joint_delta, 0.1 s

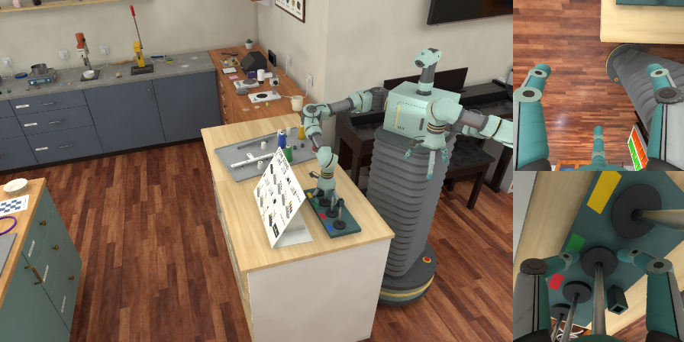R joints 87 35 -111 96 -118 80 69, 506 -188 43, 1 0 -100, -87 49 -1, 65, tips 0 -40 146, 35 20 146, -35 20 146. L joints 117 45 -87 113 -109 128 -64, 404 206 377, 0 0 -100, 0 -100 0, 142, tips 0 82 147, 71 -41 147, -71 -41 147. Torso joints 439. Base. Camera 1721 605 1232, -57 -59 -57, -70 72 -5

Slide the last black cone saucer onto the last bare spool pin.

R499500500499500500500508t500496500i503502500m496502500 B500500500
